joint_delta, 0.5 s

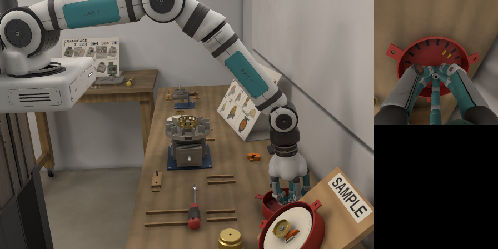R joints 8 73 68 4 31 32, 724 -82 878, 13 2 -99, 73 -68 9, 11, tips 0 -14 147, 13 -4 147, 8 10 146, -8 11 147, -13 -4 147. Torso joints 888. Base. Camera 440 -1007 1446, 1 94 -34, 100 -2 -4

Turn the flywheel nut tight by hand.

R500498502501499499518t500489500i511497500m507509500r493509500l489497500 B500500500
